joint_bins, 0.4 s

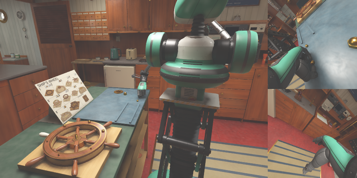R joints 91 0 -46 62 36 -101 40, 596 14 471, 0 0 -100, 100 0 0, 96, tips 15 -12 123, 21 106 124, 4 106 125, -13 107 122, -28 104 102. L joints 91 5 143 68 33 70 -33, 336 446 8, 0 0 -100, 99 17 0, 14, tips 18 -27 106, 17 -67 108, 6 -44 75, -10 -40 66, -21 -39 59. Torso joints 376. Base. Camera -876 -70 558, 85 40 -34, 42 -91 -2

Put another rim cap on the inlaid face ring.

128 128 128 128 128 128 128 255 128 128 128 128 128 128 128 128 128 128 128 128 128 128 128 127 129 128 126 128 128 128 25 128 124 128 129 132 128 128 128 128 128 128 128 128 128 128 128 128 128 128
